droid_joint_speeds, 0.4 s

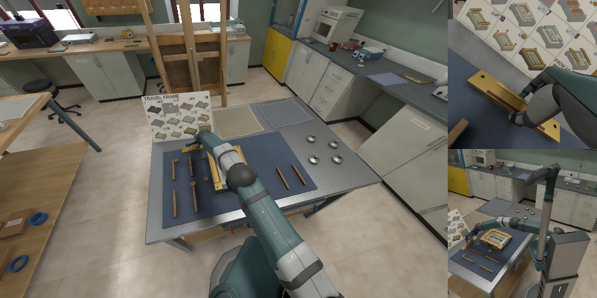R joints -63 78 38 27 16, 402 721 29, -13 10 -99, 64 77 0, 19, tips 15 22 124, 15 68 126, 7 43 67. Torso joints 690. Base. Head 36 51. Camera 2 218 776, 51 37 -78, 59 -81 0

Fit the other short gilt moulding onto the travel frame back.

[0.00, -0.38, 0.17, 0.23, -0.07, 0.96, 0.000, 0.000, 0.000, 0.000, 0.000, 0.000, 0.000, 0.000, -0.006, 0.000, 0.000, 0.000, 0.000, 0.00, 0.00]
